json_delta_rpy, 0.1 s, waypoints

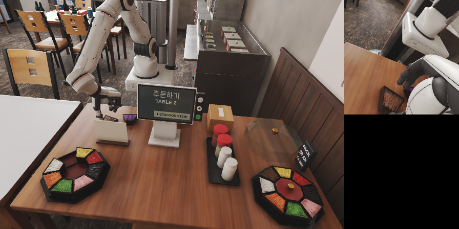R 459 -129 82, 0 -1 -100, -95 33 0, 70, tips 21 20 177, 34 112 178, 9 112 178, -14 58 94, -30 55 84. Base. Camera 1275 240 719, -80 -4 -60, -8 100 5

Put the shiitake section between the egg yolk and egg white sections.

{"arm": {"position": {"x": -2.4, "y": -0.1, "z": -4.9}, "rotation": {"roll": 0.5, "pitch": -0.3, "yaw": -0.3}, "grip": 0.51, "thumb": {"thumb_x": 0.1, "thumb_y": -0.2, "thumb_z": 0.0}, "index": {"index_x": 0.0, "index_y": -0.5, "index_z": 0.0}, "ring": {"ring_x": 0.0, "ring_y": 0.1, "ring_z": -0.1}, "little": {"little_x": 0.4, "little_y": 0.0, "little_z": -0.1}}, "base": {"forward": 0.3, "left": 0.2, "turn_left": 0.0}}
